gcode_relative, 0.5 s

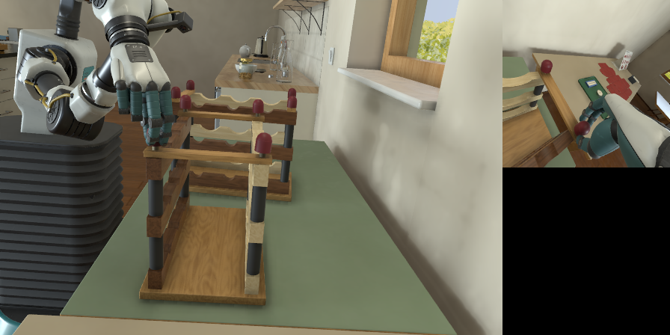R 481 -689 293, 3 -1 -100, 49 -87 2, 22, tips 14 26 124, 25 64 126, 6 61 124, -10 38 59, -21 39 53. Base. Camera 620 -1300 455, 3 95 -32, 100 0 7

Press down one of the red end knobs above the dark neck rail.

G91 G1 X0.1 Y0.9 Z42.0 A0.0 B0.0 C0.0 S38.9
M100 (thumb) 1.1 -5.3 0.1
M100 (index) -0.9 9.0 0.0
M100 (middle) 0.0 9.9 0.9
M100 (ring) 0.6 1.8 5.9
M100 (little) 0.1 -1.2 5.3
